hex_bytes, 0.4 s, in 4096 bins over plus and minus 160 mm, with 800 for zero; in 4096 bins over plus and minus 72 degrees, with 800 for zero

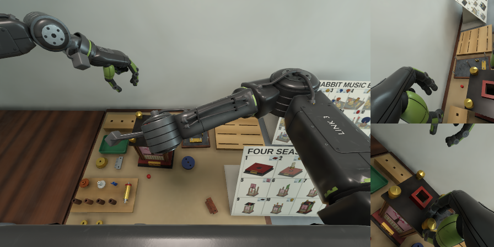R -77 457 261, -1 100 0, -16 0 99, 18, tips 15 28 124, 24 61 125, 6 61 125, -10 43 56, -22 42 51. L -194 358 405, 2 100 1, -77 2 -64, 37, tips 15 -21 124, 24 -73 126, 6 -72 125, -10 -41 66, -21 -39 60. Base. Head 0 55. Camera 680, 0 82 57, 100 0 0

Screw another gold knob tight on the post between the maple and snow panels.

805804852800800800F8E8008008008008008008008008008008008008008008008008008008008008009E5800800800800800800800800800800800800800800800800800800800800
